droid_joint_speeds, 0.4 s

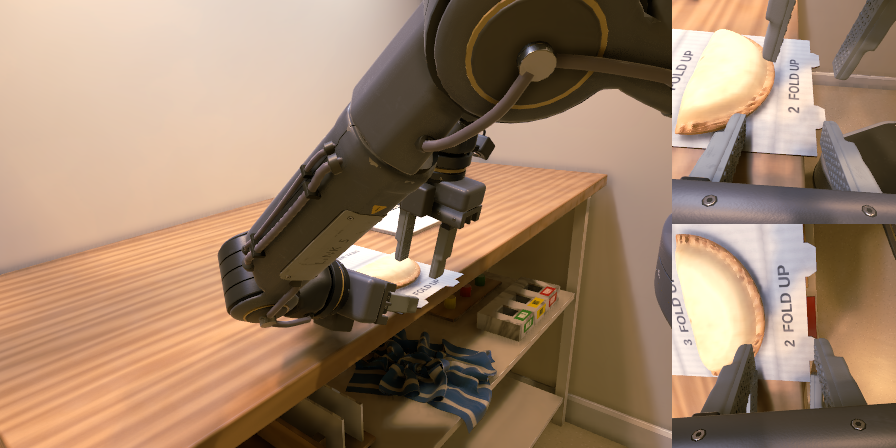R joints -37 49 -10 98 -31 40 -11, 470 -3 55, 19 -9 -98, -89 40 -21, 44. L joints 13 70 12 68 25 74 51, 505 36 16, -37 -82 -44, -91 41 -1, 56. Torso joints 507. Base. Camera 376 590 295, 32 -90 -30, -95 -32 -5

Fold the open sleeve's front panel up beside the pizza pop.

[-0.84, 0.42, -0.53, 0.28, -0.41, -0.48, 1.03, 1.00, 0.00, 0.00, 0.00, -0.01, 0.00, 0.00, 0.00, 0.49, 0.000, 0.000, 0.000, 0.000]
